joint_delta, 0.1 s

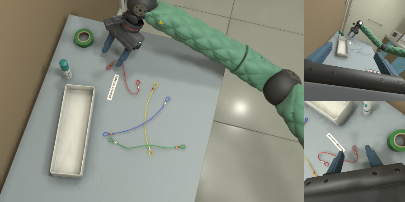R joints 47 52 -16 72 -96 93 -55, 885 -633 899, 33 50 -80, 84 -54 0, 56. L joints 68 33 -53 86 136 -54 128, 893 9 1097, -1 -100 -7, -99 0 14, 110. Torso joints 557. Camera 600 14 2251, 9 -37 -93, -97 -26 1

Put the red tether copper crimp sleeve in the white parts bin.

R500496501496493505493500 L500500500500500499500500
